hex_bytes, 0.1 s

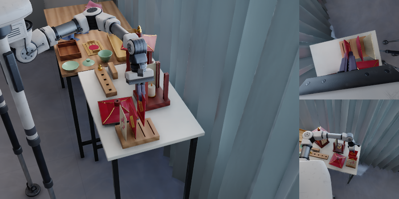R -24 886 1092, 9 93 -35, -94 -4 -34, 2. Camera 1090, 1 63 77, 100 -1 0

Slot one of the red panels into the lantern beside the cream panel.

7D57F46ED800800800FFF
